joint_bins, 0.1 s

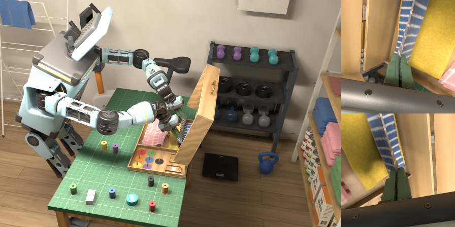R joints 108 17 -95 74 54 -64 -23, 692 -80 84, 58 2 -82, 82 0 58, 2. L joints 110 20 -97 77 -125 64 -22, 689 102 87, 58 1 -82, -82 0 -58, 2. Torso joints 426. Base. Camera 850 -1573 1280, -11 81 -57, 98 17 4

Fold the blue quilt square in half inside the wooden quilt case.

126 130 127 135 124 127 134 0 126 130 127 135 124 129 134 11 128 128 128 128
